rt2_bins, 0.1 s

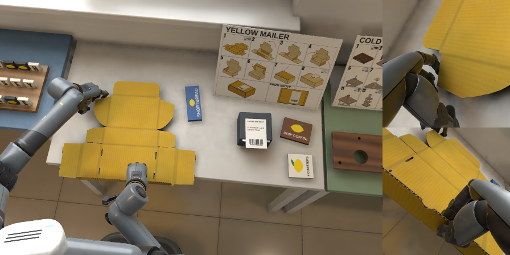R 372 -26 44, 1 1 -100, 99 13 1, 0, tips 17 33 123, 24 49 124, 6 48 125, -13 47 121. L 661 194 6, -14 10 -99, -82 55 17, 28, tips 17 -16 108, 27 -77 109, 6 -44 75, -13 -40 67. Base. Camera 88 -239 1298, 37 3 -93, 10 -99 1

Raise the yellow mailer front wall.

0 129 128 127 128 128 128 255 128 126 128 128 130 128 128 129 127 128 130 128 128 128 128 128 128 128 179 128 128 128 128 128 128 128 128 128 128 128 128 128 128 128
